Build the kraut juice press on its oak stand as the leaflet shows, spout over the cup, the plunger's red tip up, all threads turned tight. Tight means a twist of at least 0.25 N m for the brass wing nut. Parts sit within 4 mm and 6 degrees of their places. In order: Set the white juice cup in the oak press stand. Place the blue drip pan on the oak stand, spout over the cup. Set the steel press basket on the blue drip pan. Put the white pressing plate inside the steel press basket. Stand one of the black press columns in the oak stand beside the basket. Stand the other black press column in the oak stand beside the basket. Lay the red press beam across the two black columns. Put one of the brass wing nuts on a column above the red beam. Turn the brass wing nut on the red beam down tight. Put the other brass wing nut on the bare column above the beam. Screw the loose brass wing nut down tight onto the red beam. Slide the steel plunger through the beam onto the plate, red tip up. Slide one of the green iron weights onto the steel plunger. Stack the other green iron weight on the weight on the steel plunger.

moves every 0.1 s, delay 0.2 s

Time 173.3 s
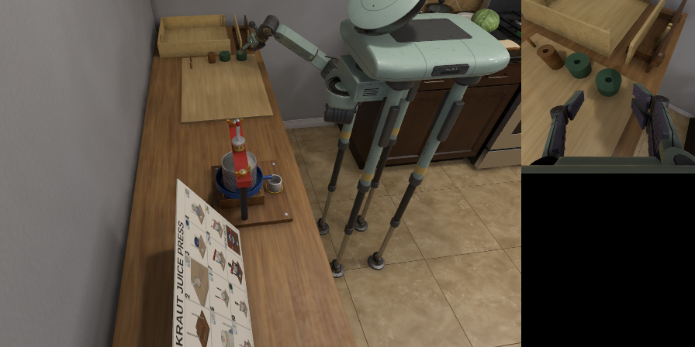C545 R490701678456572554578500563078e594699620

hold
R499500500
hold
hold
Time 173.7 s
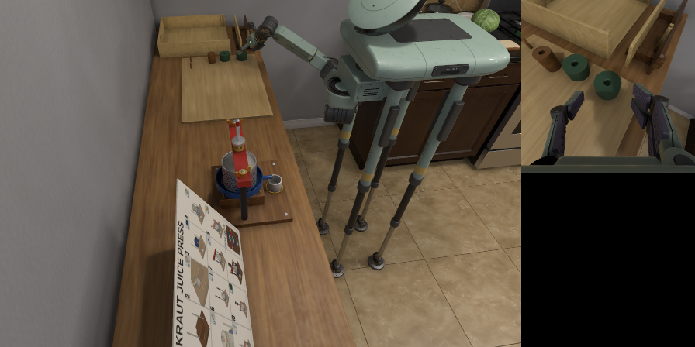C545 R489702680456571555578500563078e592700620

R495506505500501500500
R489512510500501501500
R486518514
R487520515
R490517512
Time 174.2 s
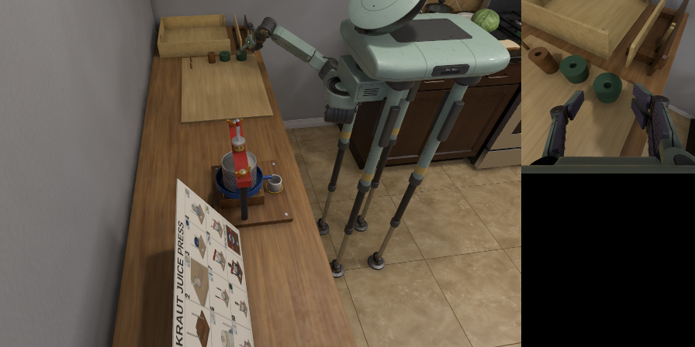C545 R486706683456571555578500562078e589701620

R493511509
R497505504501500500500
R499502501
hold
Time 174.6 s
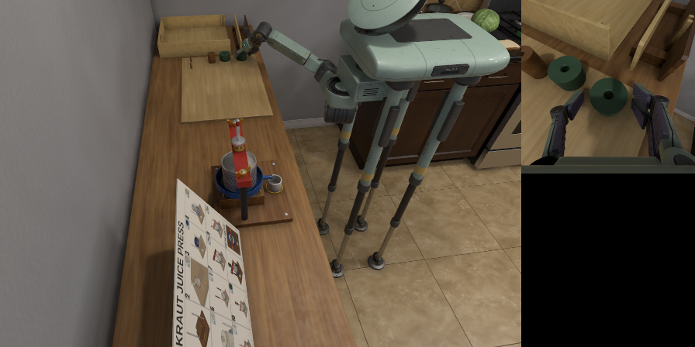C545 R483712688456571555578500562078e586703620

R500499500500500500467
hold
hold
hold
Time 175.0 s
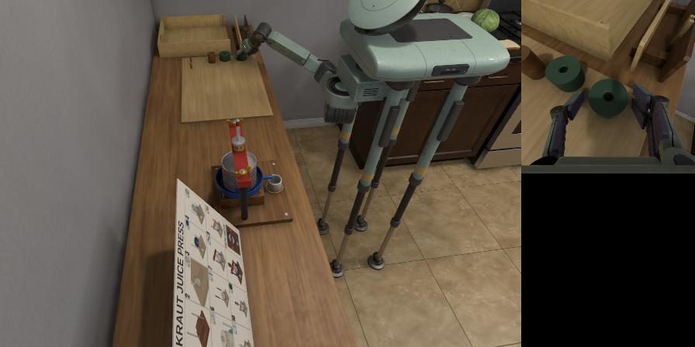C545 R482712688456571555578500562077e586703620

hold
hold
hold
hold
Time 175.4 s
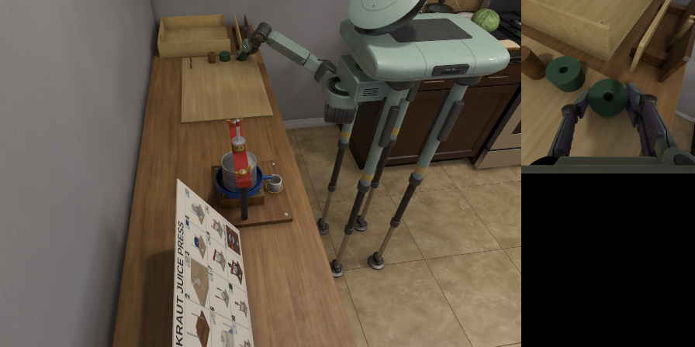C545 R482712688456571555578500562058e586703620

hold
hold
R499490498
R499479494500499500500
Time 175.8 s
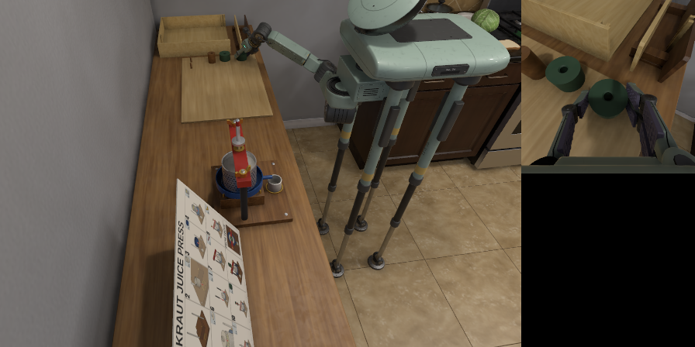C545 R482712688456571555578500562057e586703620

R499468482500497501500
R500464468501495501500
R500468458501493500500
R500472452500491500500
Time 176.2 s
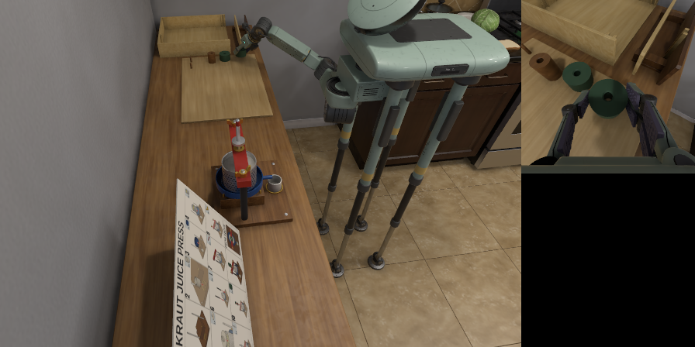C545 R482703682454571553576501565057e586699620

R500475450500491500500
R500476449500491500500
R500477448500490500500
R501478448499490500500
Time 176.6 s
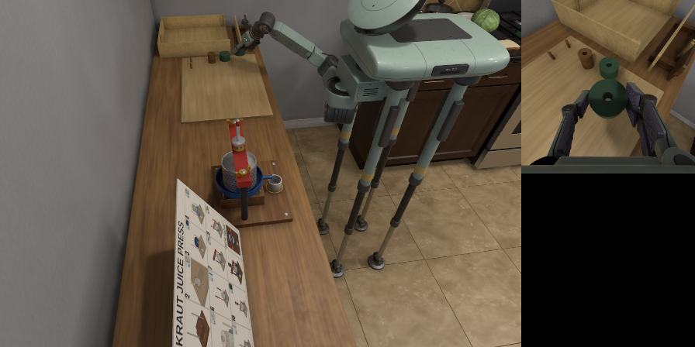C545 R481692661448571548567500574057e590696620

R501479446499490500500
R501479446500490500500
R501480447500490500500
R502480447500490500500
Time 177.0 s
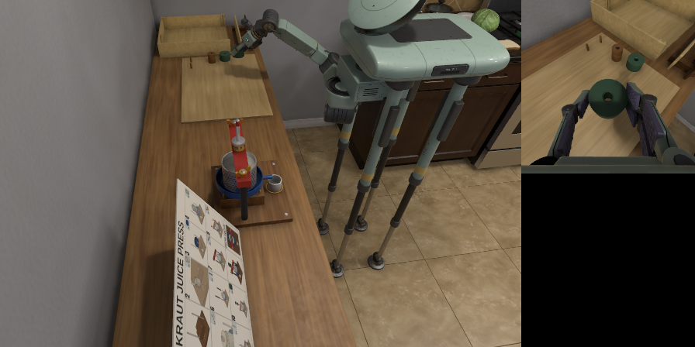C545 R481682636441571538554500584057e591691620

R502480446500489501500
R502480446500489501500
R502480447499490500500e486489500
R502480447499490500500
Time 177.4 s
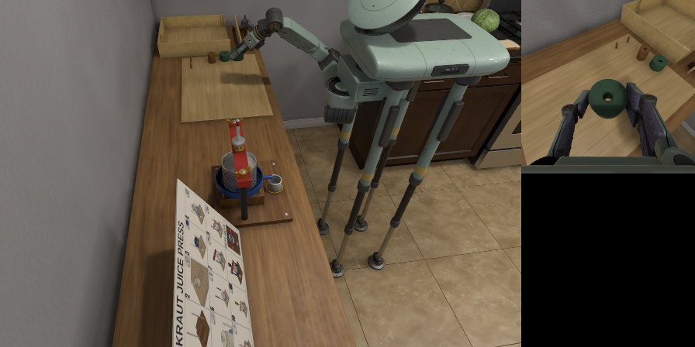C545 R482675616436571530542500591057e589688620

R502481447500490500500
R503481447500489501500
R503481446500489501500
R503481447500490500500
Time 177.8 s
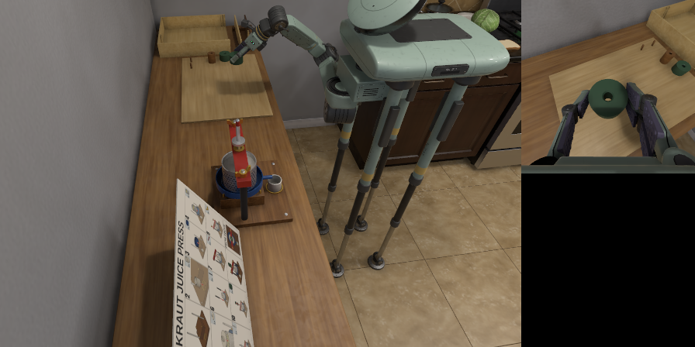C545 R482666589432571518526500597057e581680620

R503481447500489500500
R503481447499489500500
R503481447499490501500
R503480445500489501500
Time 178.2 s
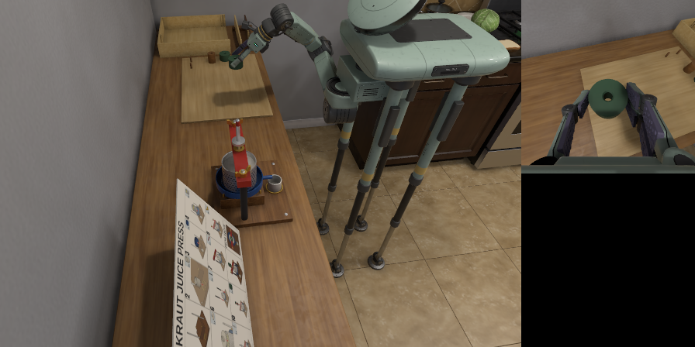C545 R483660569431571509512499599057e574672618

R504480446500489501500
R504480446499490500500e470477484
R504481447499490500500e471477482
R504482446500489501500
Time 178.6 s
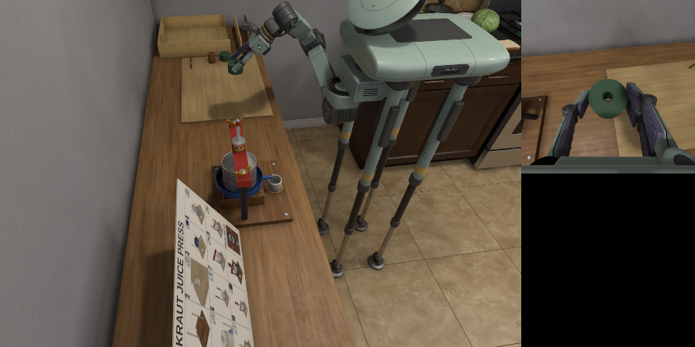C545 R485651543430571497495500600057e560659611

R504481447500489501500
R505481448499490500500
R505482447499490500500
R504483448500490501500e475480472
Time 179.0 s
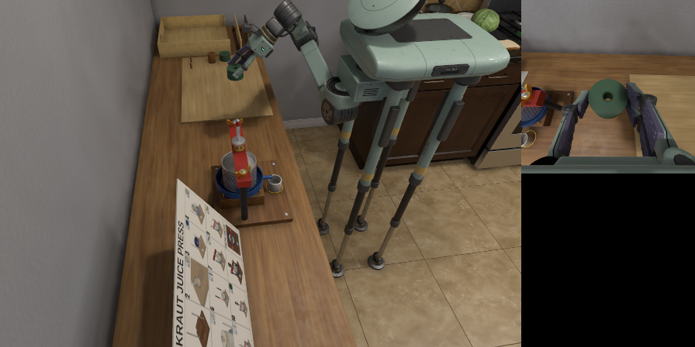C545 R486645522431572487481500598057e552651605

R504482447500489501500e464488467
R505482447499489501500e463491464
R505483446499490501500e462493460
R505484447500491501500e468492459
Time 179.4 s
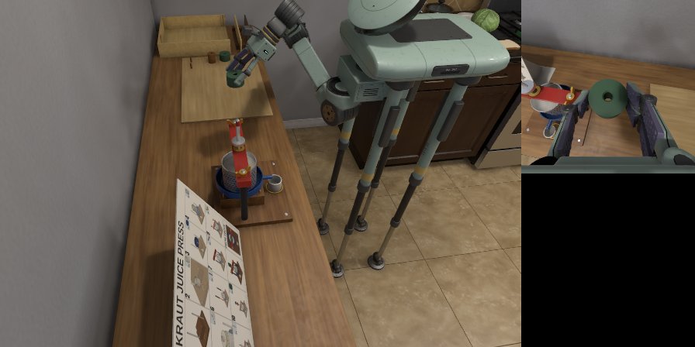C545 R488637496435572475464500593057e535641587

R505484446499490501500e469494455
R505485447499490501500e474495456
R505486447499490501500e474498452
R505488447500490501500e475502449
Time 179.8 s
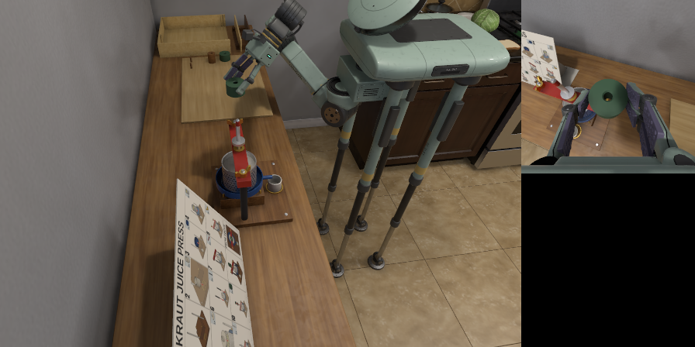C545 R489631475438571467452500588057e524638573

R505494452500491501500e479505454
R504499460499492500500e487504467
R503503473499495500500
R502506486499497501500
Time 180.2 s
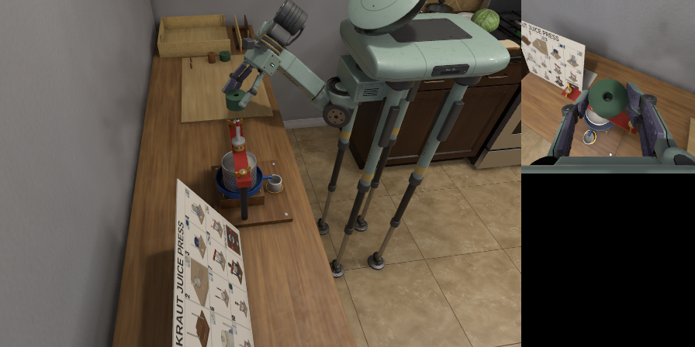C545 R491628451444571457439500579057e512639548

R501506496
R500504500
R500501501
hold
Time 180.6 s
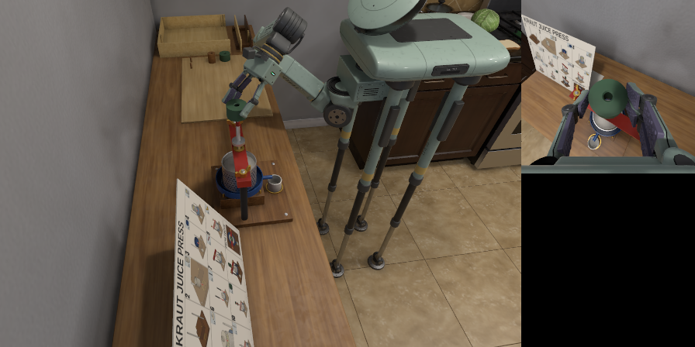C545 R491631447445571456437500578057e511640547

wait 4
R501498501
hold
hold
R501500501
R502502501
R502503500500500500500
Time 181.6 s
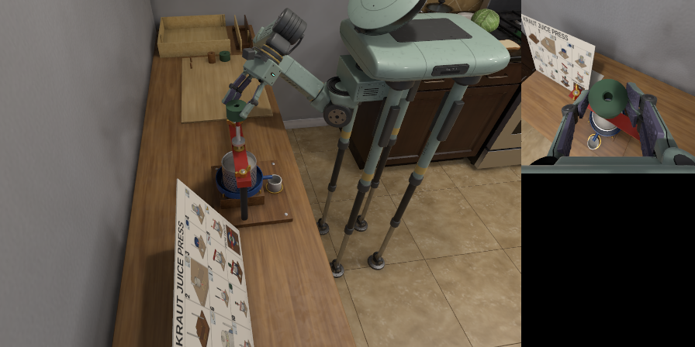C545 R491632447445571456437500578057e511640547

R502505500
R501508500
R500512501
R500522500
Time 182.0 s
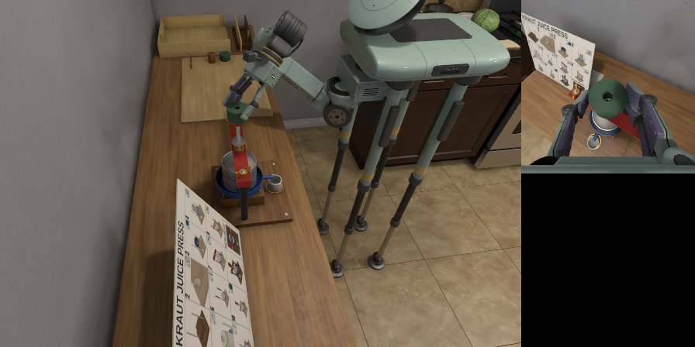C545 R492634447445571456437500578057e511641548

R500532499
R500532499e492517506
R500525500
R501518500
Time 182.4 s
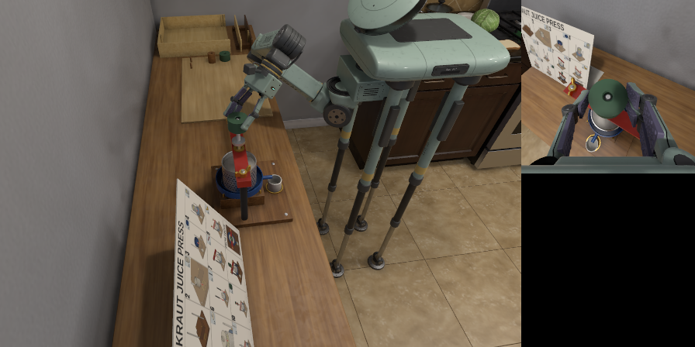C545 R491644447445571456437500578057e509646550

R501509501
R501503501
hold
hold
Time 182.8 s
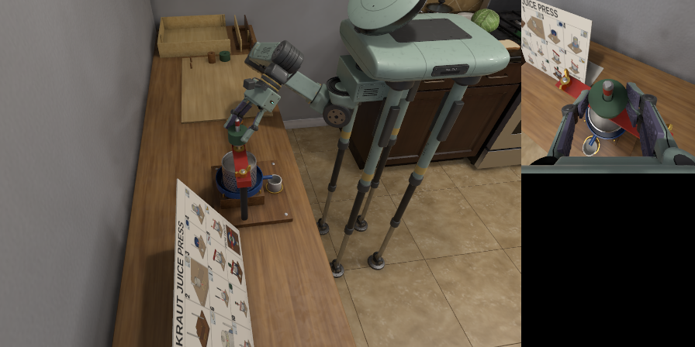C545 R491653447445571456437500578057e507650552

R500500500501500500520
hold
hold
hold
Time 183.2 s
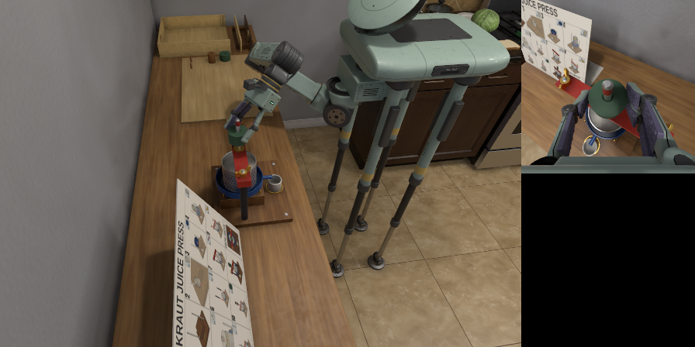C545 R491653446445571456437500578062e507650552

hold
hold
hold
hold
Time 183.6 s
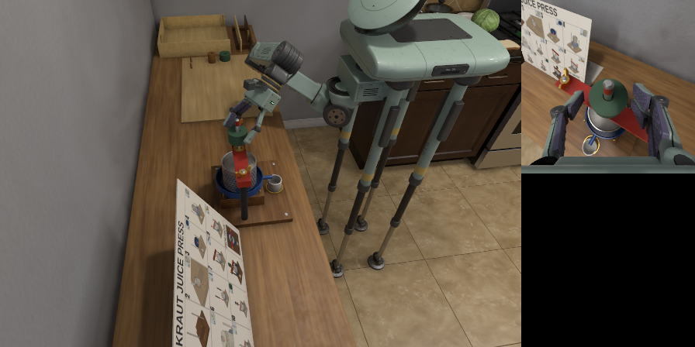C545 R491653446445571456437500578078e507650552

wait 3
R499501500
hold
R500500500
hold
R502498501
R507491506
R513483511
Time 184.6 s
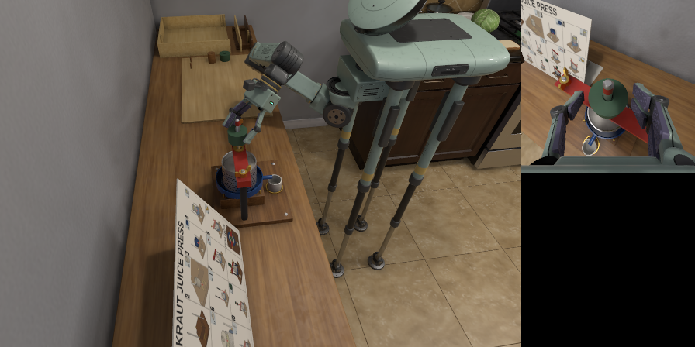C545 R491653447445571456437500578078e507650552

R517478514
R517478515
R512484516500501500500
R506492518500502500500
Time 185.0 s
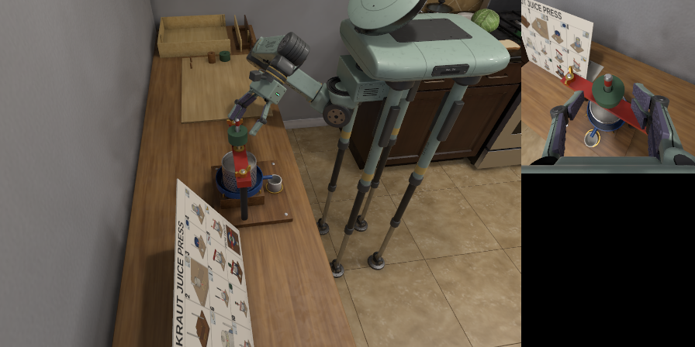C545 R497645451445571456437500578078e510646555

R501500530500505500500e503506519
R498506544500507500500e504513530
R495510552500509499500e507517537
R493511554500509499500e512517540
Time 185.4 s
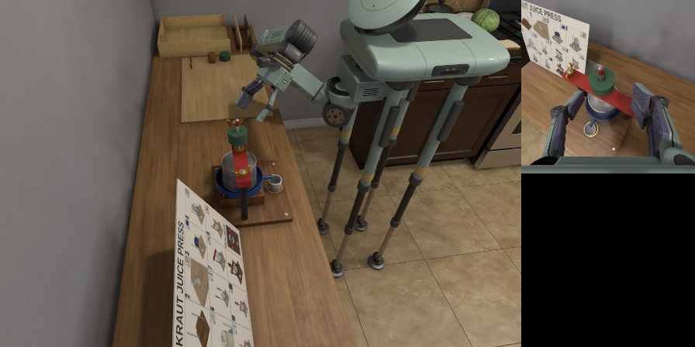C545 R500643460443571458440500580078e511646559

R493512554501509500500e523512548
R493513555501509500500e535507554
R493513556501510499500e538508551
R493513554500510499500e540511547
